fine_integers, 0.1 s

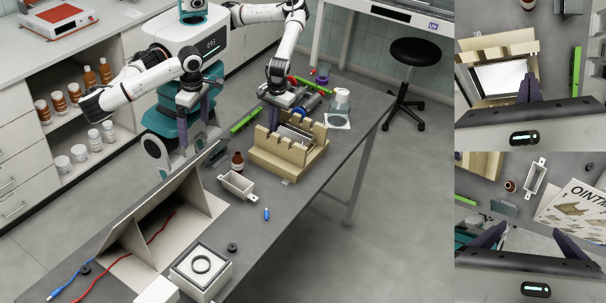R 320 -320 225, 0 0 -100, 18 -98 0, 128. L 440 -12 90, 0 0 -100, -100 5 0, 2. Base. Camera 1046 -1166 1122, -43 61 -66, 82 58 0
31979,-32003,22487,-31272,-2790,0,12800,43990,-1248,9007,21691,-22703,-80,237,0,0,0

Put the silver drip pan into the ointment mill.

31969,-32003,22489,-31271,-2792,0,12800,44068,-1190,8607,21711,-22714,-42,0,-20,0,1
